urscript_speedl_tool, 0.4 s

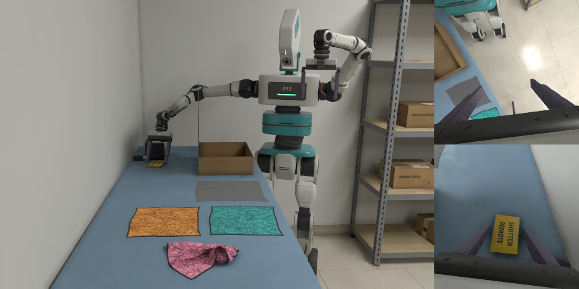R -327 585 2007, -10 87 -49, -98 0 21, 92. L 457 196 1720, 0 100 0, 96 0 -27, 128. Base. Camera 611, 0 24 97, 100 0 0

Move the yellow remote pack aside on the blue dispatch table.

speedl(in_tool([-0.007, 0.001, 0.016, 0.00, 0.00, 0.00]), a=5) # right
rq_move(72) # right
speedl(in_tool([0.000, 0.000, 0.000, 0.00, 0.00, 0.00]), a=5) # left
rq_move(0) # left
set_base([0.000, 0.000, 0.000])
